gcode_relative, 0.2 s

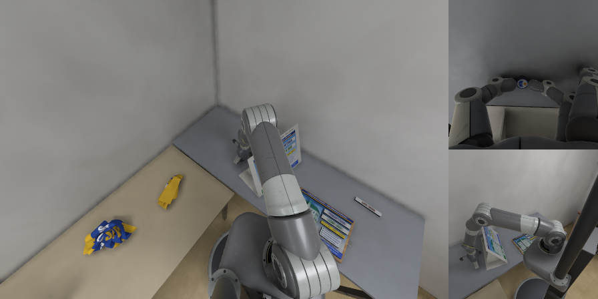R 596 246 5, 4 -3 -100, 87 -49 5, 20, tips 0 -24 158, 30 113 166, 0 19 160, -30 113 167. Base. Camera 7 181 988, 53 19 -83, 33 -94 0

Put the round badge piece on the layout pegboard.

G91 G1 X0.2 Y-0.3 Z23.0 A0.0 B0.0 C0.0 S5.1
M100 (ring) 0.0 1.2 -0.4
